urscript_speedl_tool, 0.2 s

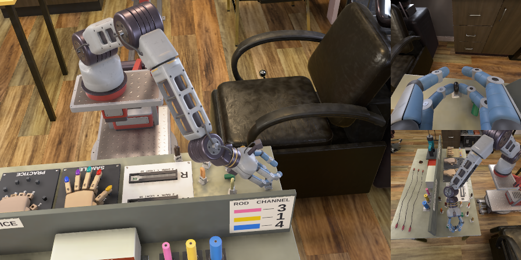R 177 1003 844, 78 62 14, 18 0 -98, 23, tips 18 -20 146, 18 19 146, -18 10 144, -18 -9 144. Camera 1077, -4 69 72, 100 5 0

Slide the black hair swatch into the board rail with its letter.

speedl(in_tool([0.131, -0.002, -0.155, -0.01, 0.02, 0.05]), a=5)
rq_move(209)
set_thumb([0.000, 0.000, 0.000])
set_index([0.000, 0.000, 0.000])
set_middle([0.000, 0.000, 0.000])
set_ring([0.000, 0.000, 0.000])
